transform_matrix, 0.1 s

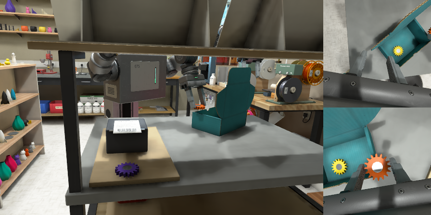R 595 -110 108, 39 -3 -92, -6 -100 0, 55. L 677 168 226, 32 -38 -87, -77 -63 -1, 45. Base. Camera 1087 -806 289, -69 69 -23, 70 71 3
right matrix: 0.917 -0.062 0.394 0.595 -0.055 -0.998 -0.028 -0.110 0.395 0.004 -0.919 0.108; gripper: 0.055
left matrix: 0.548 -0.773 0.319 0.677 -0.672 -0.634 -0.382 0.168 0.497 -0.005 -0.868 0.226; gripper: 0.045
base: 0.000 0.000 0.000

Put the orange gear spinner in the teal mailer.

right matrix: 0.919 -0.027 0.393 0.612 -0.026 -1.000 -0.007 -0.061 0.393 -0.004 -0.919 0.109; gripper: 0.045
left matrix: 0.548 -0.773 0.319 0.677 -0.672 -0.634 -0.382 0.167 0.497 -0.005 -0.868 0.226
